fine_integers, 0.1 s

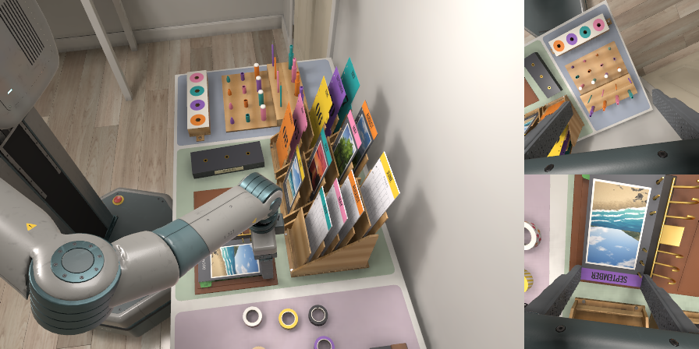R 642 -163 24, 1 0 -100, -28 96 0, 94. L 503 420 420, 0 0 -100, 0 100 0, 128. Camera 745 -536 909, -14 55 -82, 98 18 -5
64183,-16283,2427,-4477,31002,-4,9426,50284,42009,42036,-2,-31400,11,12800

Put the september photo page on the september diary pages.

64193,-16293,2431,-4475,30995,118,11026,50275,42001,42046,0,-31411,-3,12800
